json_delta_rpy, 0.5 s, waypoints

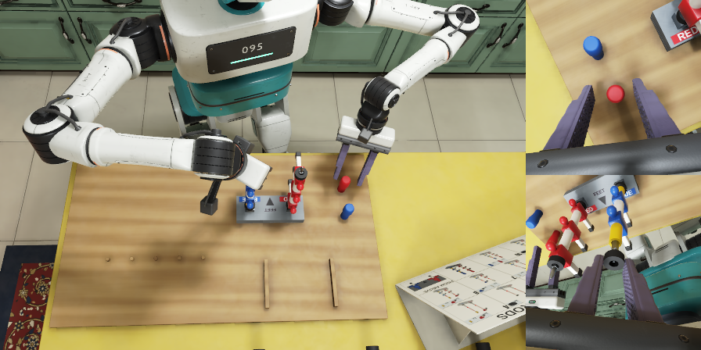R 383 -76 291, -30 36 -88, -77 -64 0, 27. L 401 191 98, 31 -22 -93, -57 -82 0, 53. Base. Camera 766 -221 1103, -39 18 -90, 32 95 5

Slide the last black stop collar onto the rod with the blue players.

{"right": {"position": {"x": -0.1, "y": 0.1, "z": -24.5}, "grip": 0.00}, "left": {"position": {"x": -0.4, "y": -0.6, "z": -41.9}, "grip": 0.32}, "base": {"forward": 0.1, "left": -0.2, "turn_left": 0.0}}
